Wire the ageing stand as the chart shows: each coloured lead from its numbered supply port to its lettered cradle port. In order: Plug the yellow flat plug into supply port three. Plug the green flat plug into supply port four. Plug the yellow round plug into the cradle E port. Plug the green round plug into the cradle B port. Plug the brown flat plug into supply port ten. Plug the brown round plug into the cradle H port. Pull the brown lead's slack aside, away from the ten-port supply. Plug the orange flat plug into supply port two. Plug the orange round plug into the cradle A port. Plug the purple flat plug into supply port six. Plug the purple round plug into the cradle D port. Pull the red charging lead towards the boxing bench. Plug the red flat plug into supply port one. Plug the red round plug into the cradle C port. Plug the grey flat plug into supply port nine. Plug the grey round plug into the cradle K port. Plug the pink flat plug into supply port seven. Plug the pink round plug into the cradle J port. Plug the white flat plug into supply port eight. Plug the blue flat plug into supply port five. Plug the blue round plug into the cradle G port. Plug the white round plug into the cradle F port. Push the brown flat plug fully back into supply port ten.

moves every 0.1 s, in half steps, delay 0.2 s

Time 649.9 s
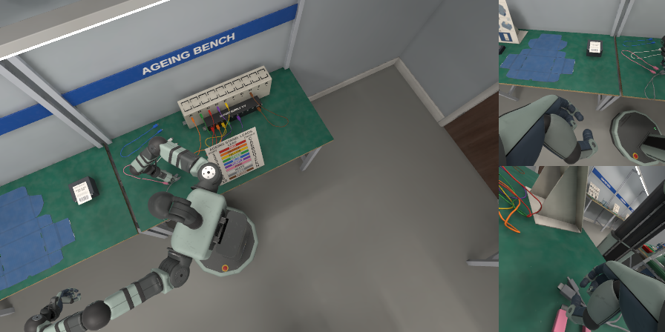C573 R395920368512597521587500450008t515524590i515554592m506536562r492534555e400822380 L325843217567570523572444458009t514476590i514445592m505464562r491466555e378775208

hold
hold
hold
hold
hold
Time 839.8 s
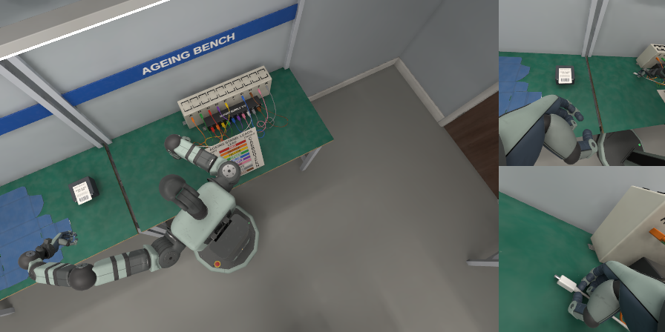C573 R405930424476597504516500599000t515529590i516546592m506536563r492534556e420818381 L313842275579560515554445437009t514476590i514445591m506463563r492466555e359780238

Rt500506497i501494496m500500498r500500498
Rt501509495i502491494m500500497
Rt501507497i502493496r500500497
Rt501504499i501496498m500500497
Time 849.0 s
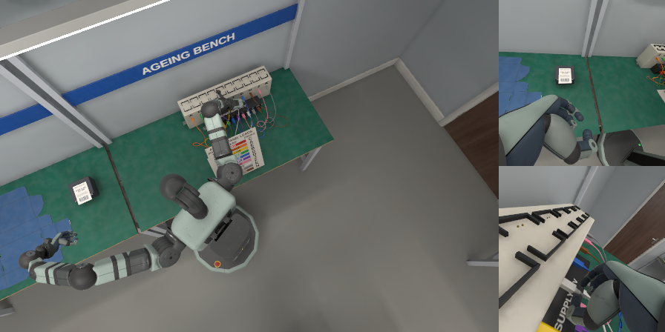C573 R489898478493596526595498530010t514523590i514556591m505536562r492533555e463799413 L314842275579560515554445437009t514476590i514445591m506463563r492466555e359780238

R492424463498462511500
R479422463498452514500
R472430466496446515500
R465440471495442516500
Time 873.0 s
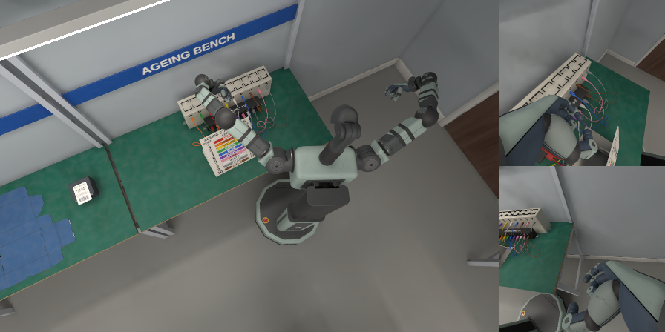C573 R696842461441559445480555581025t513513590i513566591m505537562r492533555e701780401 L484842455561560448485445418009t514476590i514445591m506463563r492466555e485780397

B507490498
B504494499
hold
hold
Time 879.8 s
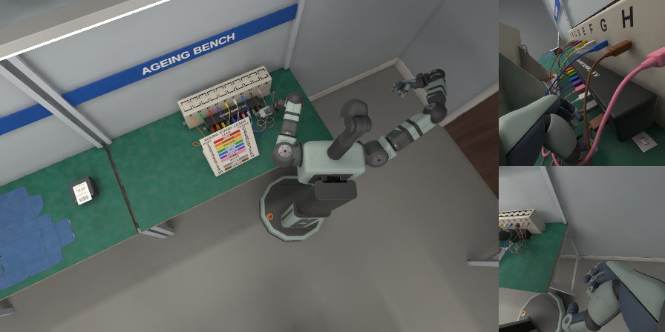C573 R704842465441559445481555581025t513513590i513566591m505537562r492533555e706780404 L524919478477590537585500553009t514476590i514445591m506463563r492466555e562820439

hold
hold
Lt500499500i500501500
Lt501496500i501505500
hold
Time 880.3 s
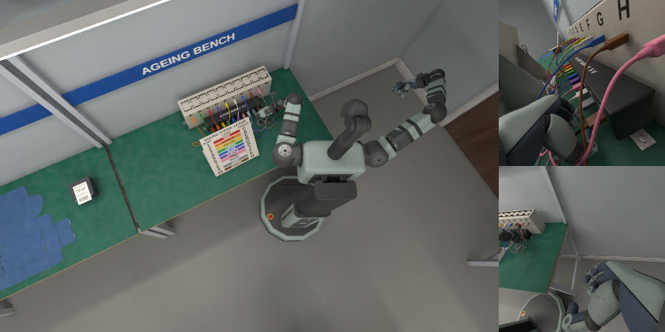C573 R704842465441559445481555581025t513513590i513566591m505537562r492533555e707780404 L524921478477590537585500553009t514476590i514445591m506463563r492466555e562822439

Li500505500
Lt500498500i500505500
Lt500498500i500505500
Lt500498500i501505500
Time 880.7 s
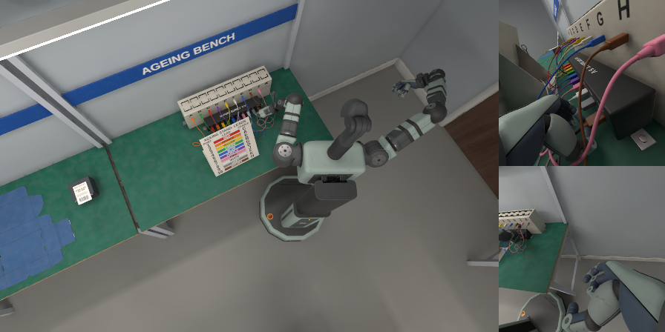C573 R704842465441559445481555581025t513513590i513566591m505537562r492533555e707780404 L524921478477590537585500553003t515473591i515450591m506463563r492466555e562822439

Lt500497500i501505500
Lt500496500i500503500
Lt500497498i500503498m500500499
Lt501493496i501506496m500500497r500500498
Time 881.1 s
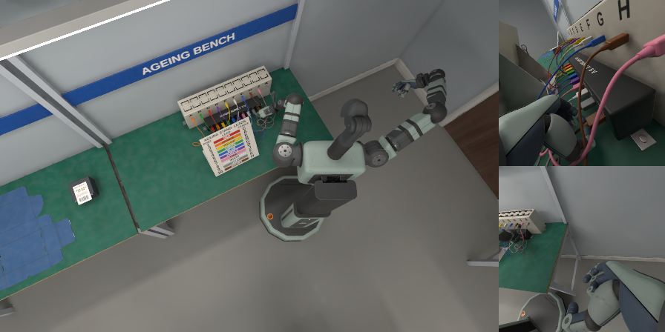C573 R704842465441559445481555581025t513513590i513566591m505537562r492533555e706780404 L524921478477590537585500553000t514471591i516455592m506463563r492466555e562822439

hold
Lt501495498i501505498m500500497r500500497
Lm500500497
Lr500500498
Lm500500497r500500498
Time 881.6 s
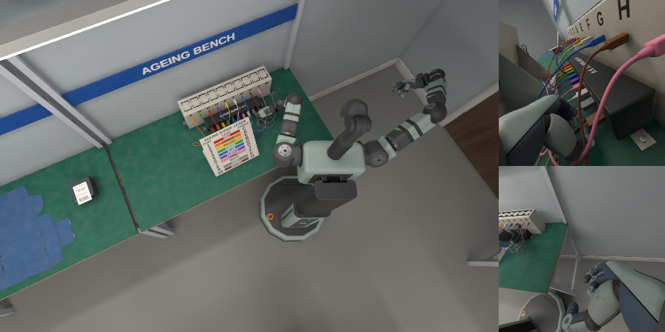C573 R704842465441559445481555581025t513513590i513566591m505537562r492533555e706780404 L524921478477590537585500553000t514470590i516456591m506463560r492466553e562822439

hold
Lm500500497r500500498
L496500496500504500500
L492500494500506500500
L494500496500504500500r500499498
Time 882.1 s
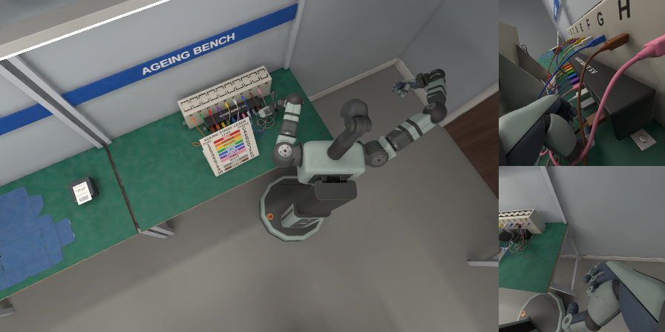C573 R704842465441559445481555581025t513513590i513566591m505537562r492533555e706780404 L524921478477590537585500553000t514470591i516456592m506463556r492466551e562822439

hold
L498498498
hold
Li501505497r500499499
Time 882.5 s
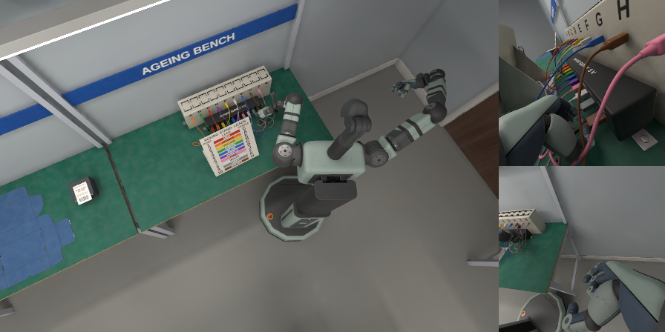C573 R704842465441559445481555581025t513513590i513566591m505537562r492533555e706780404 L523921478478590538586500551000t514470591i516456592m506463554r492465548e562821439

L496498502
L494498508
L492498510t501494497m500499499
L492498510t501493497i501506497
L492498510i501507496
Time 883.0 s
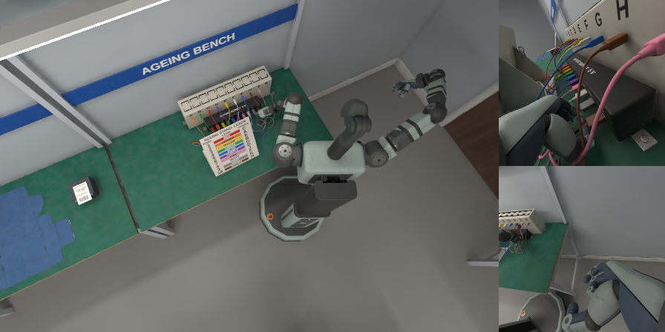C573 R704842465441559445481555581025t513513590i513566591m505537562r492533555e706780404 L523921478478590537586500551000t514470591i516456592m506463554r492464547e561821439

L492498512t502492496i501508495
Lt502491496i502509495
L492498514t502490495i501510494
Lm500500499
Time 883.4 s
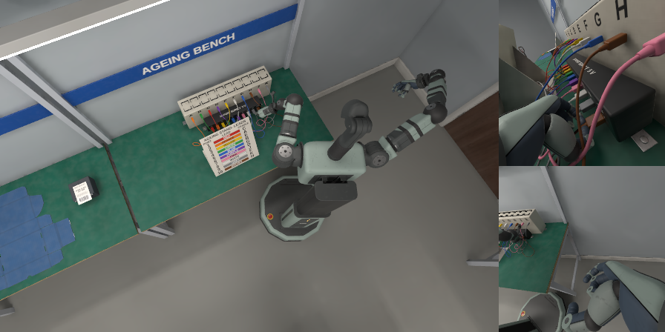C573 R704842464441559445481555581025t513513590i513566591m505537562r492533555e706780404 L523921478478590537586500551000t514470590i516456591m506462553r492464547e561822439

hold
hold
L490496514
hold
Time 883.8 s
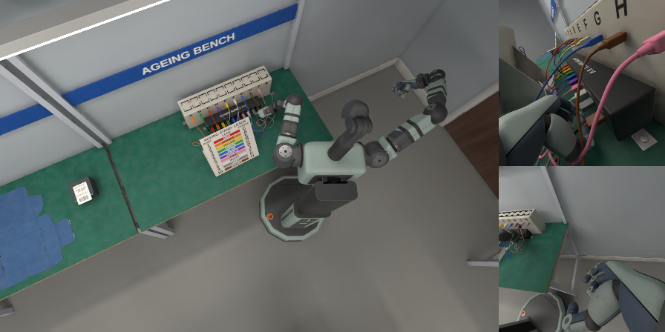C573 R704842464441559445481555581025t513513590i513566591m505537562r492533555e706780404 L523921478478590537586500551000t514470590i517456591m506462552r492464547e561823439

hold
L492496510
L494496508
L494496506
L496496504
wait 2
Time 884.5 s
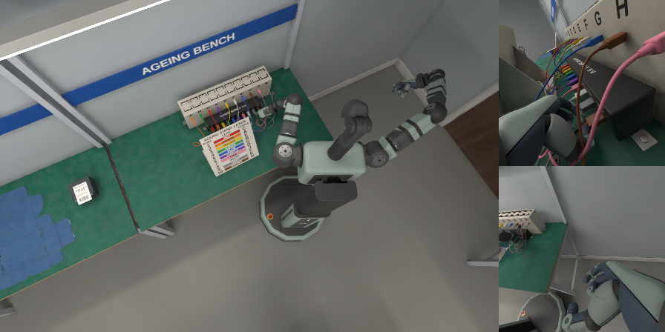C573 R704842465441559445481555581025t513513590i513566591m505537562r492533555e706780404 L523921478478590537586500551000t514470590i517456591m506462552r492464547e561822439

L496496500
L498496496
L500498492
L502498490
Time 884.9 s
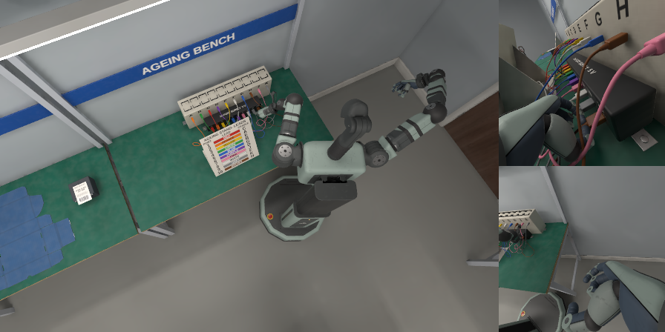C573 R704842465441559445481555581025t513513590i513566591m505537562r492533555e706780404 L523921478478590537586500551000t514469590i517456592m506462552r492464547e561821439

L502498490
hold
hold
L498498496
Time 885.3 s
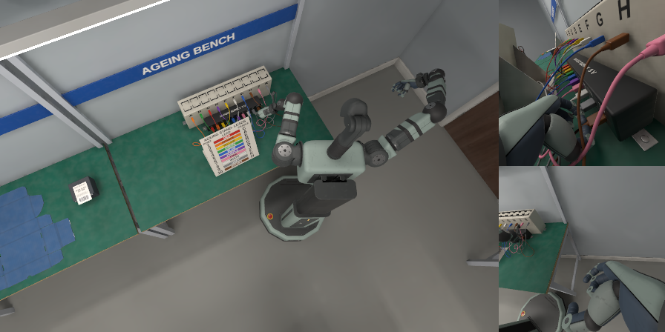C573 R703842465441559445481556581025t513513590i513566591m505537562r492533555e707780404 L523921478478590538586500551000t515470591i517456592m506462552r492464547e562821439

hold
hold
hold
L498498498
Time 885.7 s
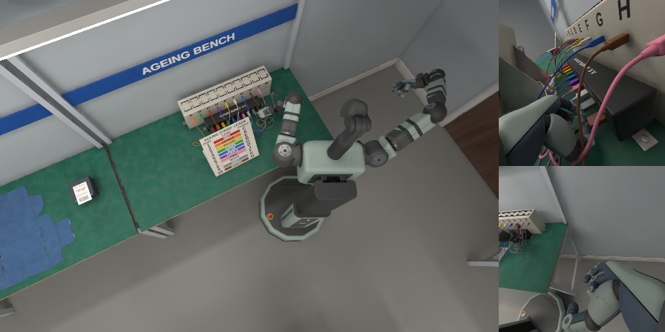C573 R704842465441559445481555581025t513513590i513566591m505537562r492533555e707780404 L523921478478590537586500551000t515470591i517456592m506462552r492464547e561821439

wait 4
Lt501494497i500505496m500501503r500500502
Lt500502499i499496499m500501505r500502505
Lt500507501i498490500m500502507r500502507
Lt500508501i498488500m499500505
Lt500506500i498491500m499500505r500500504
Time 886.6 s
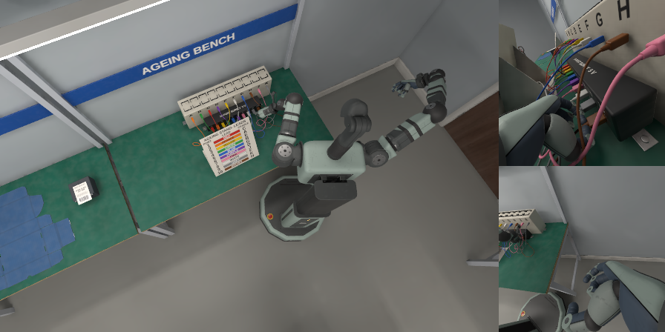C573 R704842465441559445481555581025t513513590i513566591m505537562r492533555e707780404 L523921478478590537586500551000t515471590i517454591m506463556r492466550e561821439

Lt500502499
hold
L498498496i499498501
L500488490i499498501
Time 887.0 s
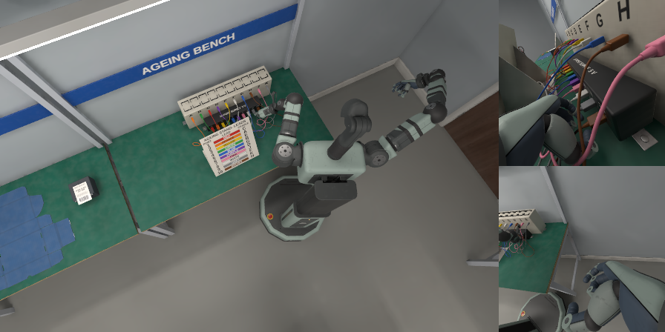C573 R704842465441559445481555581025t513513590i513566591m505537562r492533555e706780404 L524920478478590537586500551010t515477590i515445591m505463562r492466555e562821439

L502476484502502500500
L498472482i500501500
L492474480500502500500
L486476478500506500500
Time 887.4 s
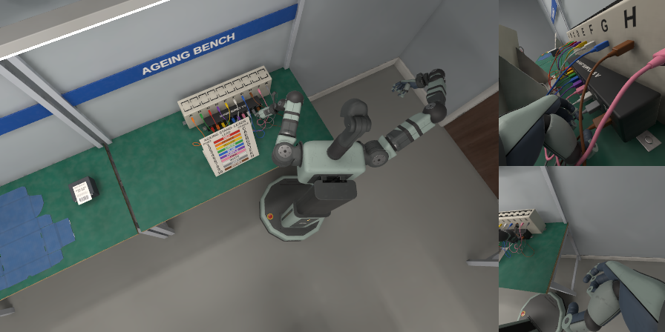C573 R703842465441559445481555581025t513513590i513566591m505537562r492533555e706780404 L524916475478590538587500550010t515477590i514443592m505463562r492466556e561815439

L482478476500508500500
L480480478500506500500
L480480480500506498500
L484476482500506498500
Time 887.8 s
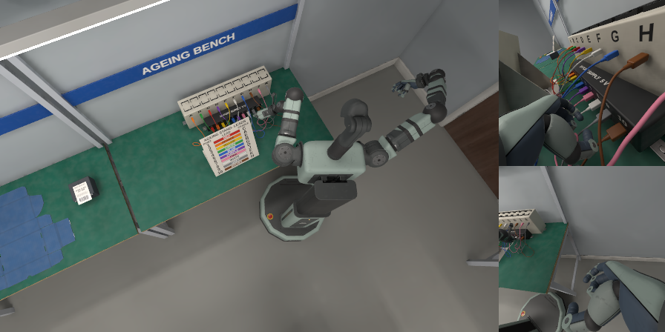C573 R704842465441559445481555581025t513513590i513566591m505537562r492533555e706780404 L521912471479590539589500546010t515477590i514444592m505463562r492466556e560810439

L486468484500506500500
L488454488500504500500
L492438494500506498500
L496418502502510498500
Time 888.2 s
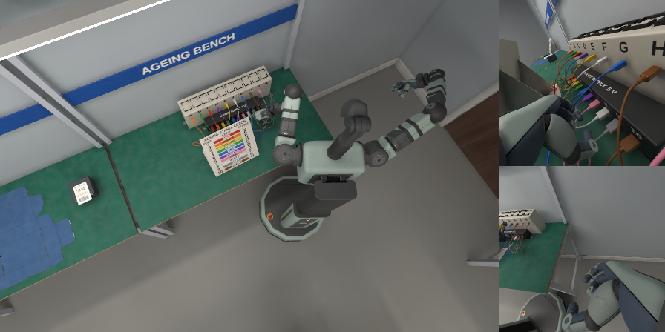C573 R704842465441559445481555581025t513513590i513566591m505537562r492533555e706780404 L518904468482590540591499542010t515477590i514444592m505463562r492466556e557799438

L498404508504518496500
L496402510506534492500
L492408508508548488500
L488422504508556484500
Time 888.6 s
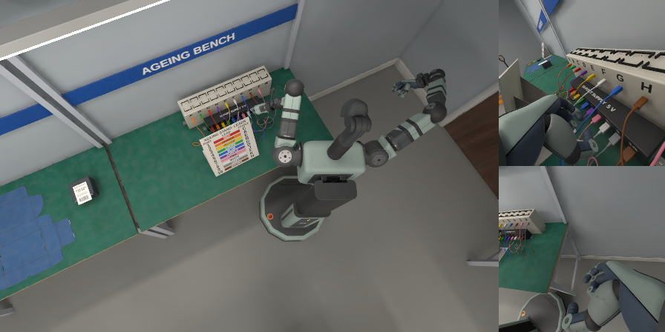C573 R704842465441559445481555581025t513513590i513566591m505537562r492533555e707780404 L518887469489589544595496531010t515477590i514444592m505463562r492466556e555785434

L488436502508558482500e423424441
L486444502508556482500e403438434
L484446502506556482500
L482450500502558482500
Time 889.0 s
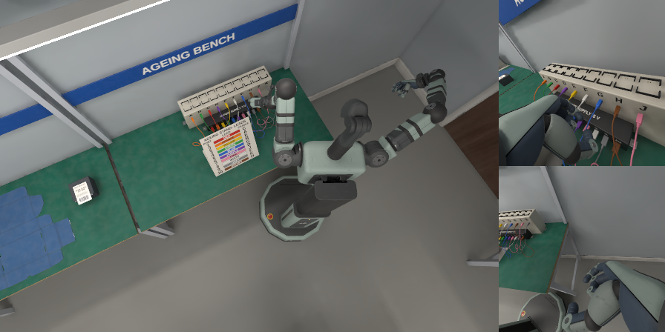C573 R703842465441559445481555581025t513513590i513566591m505537562r492533555e706780404 L517869471523585547597483484010t515477590i514444592m505463562r492466556e536761417

L480452498500558482500
L478452498500558482500
L474454496498560482500
L468456491496560482500
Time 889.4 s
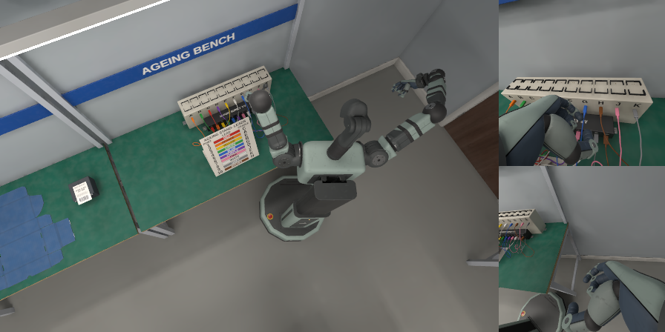C573 R703842465441559445481555581025t513513590i513566591m505537562r492533555e707780404 L514858470552579532578471445010t515477590i514444592m505463562r492466556e510757398

L464458489492558484500
L458464487490558486500
L456468483490558486500
L452472481488556486500
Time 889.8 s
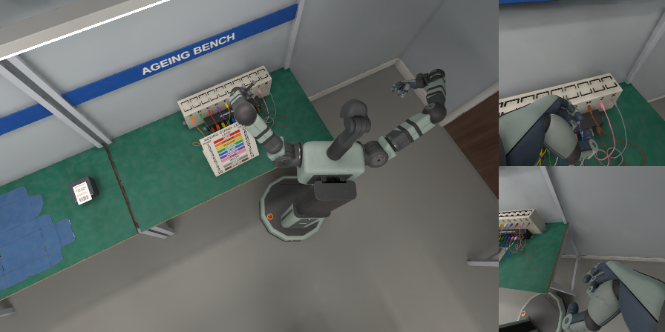C573 R703842465441559445481555581025t513513590i513566591m505537562r492533555e707780404 L507849467569572500542460419010t515477590i514444592m505463562r492466556e499762390

L452474479486556488500
L454478479486554490500
L458482479486546492500
L468488481488536494500
